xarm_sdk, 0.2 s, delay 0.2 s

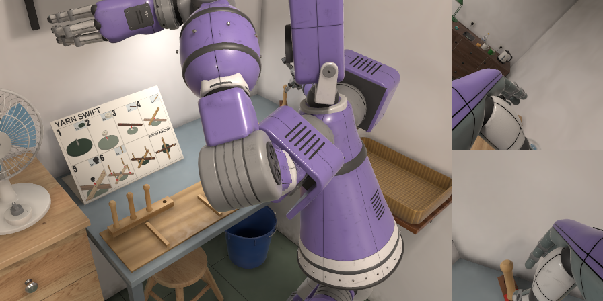R 449 -687 179, 56 -11 -82, -16 -99 2, 20, tips 15 23 124, 15 71 125, 6 43 74, -10 40 66. L 334 359 785, 98 -7 -20, -6 -100 6, 96, tips 15 12 123, 21 -106 124, 4 -106 125, -13 -107 122. Base. Camera -284 824 1014, 47 -67 -57, -82 -58 0
right.set_servo_cartesian([449.1, -687.3, 179.1, 178.3, -34.5, -8.5])
right.set_gripper_position(174)
right.move_thumb(14.6, 22.6, 124.1)
right.move_index(14.6, 71.4, 125.5)
right.move_middle(6.4, 43.3, 73.7)
right.move_ring(-9.9, 40.3, 66.1)
left.set_servo_cartesian([333.8, 359.0, 784.9, 162.4, -77.8, 14.1])
left.set_gripper_position(850)
left.move_thumb(15.0, 12.0, 123.1)
left.move_index(21.1, -105.6, 124.2)
left.move_middle(4.0, -106.2, 125.3)
left.move_ring(-12.6, -106.9, 121.5)
base.move(0.0, 0.0, 0.0)

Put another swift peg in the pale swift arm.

right.set_servo_cartesian([417.5, -599.6, 195.5, 179.0, -34.3, 1.6])
right.set_gripper_position(172)
right.move_thumb(14.7, 22.8, 124.1)
right.move_index(14.5, 70.9, 125.4)
right.move_middle(6.3, 43.5, 73.5)
right.move_ring(-9.9, 40.3, 66.2)
left.set_servo_cartesian([333.3, 359.0, 785.0, 162.3, -77.8, 14.1])
